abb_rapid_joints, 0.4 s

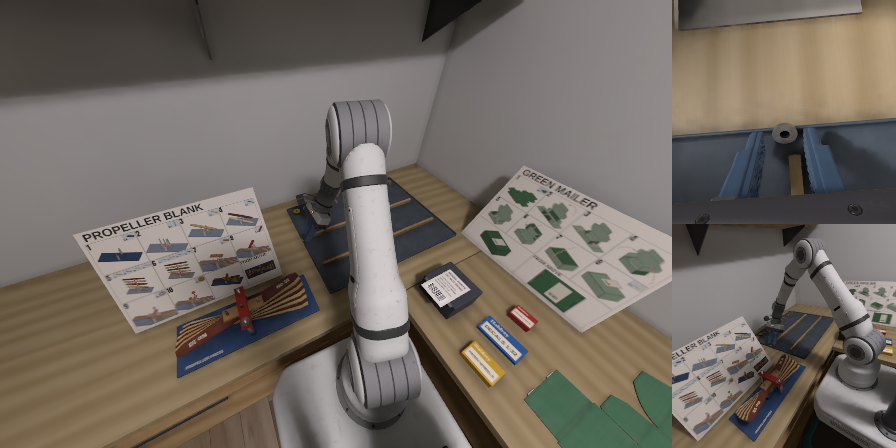R joints 13 35 108 37 53 -134, 555 -6 34, -3 50 -86, 100 5 0, 31. Torso joints 427. Base. Camera -2 117 660, 64 -28 -71, -40 -92 0
MoveAbsJ [13.3,35.5,107.8,37.4,52.5,-133.8], vmax, fine, tool0;
g_MoveTo 31.0;
Set_torso [427.0];
Set_base [0.0,0.0,0.0];

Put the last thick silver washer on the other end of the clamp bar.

MoveAbsJ [12.7,36.2,108.2,38.3,51.4,-134.3], vmax, fine, tool0;
Set_base [0.2,0.0,0.0];
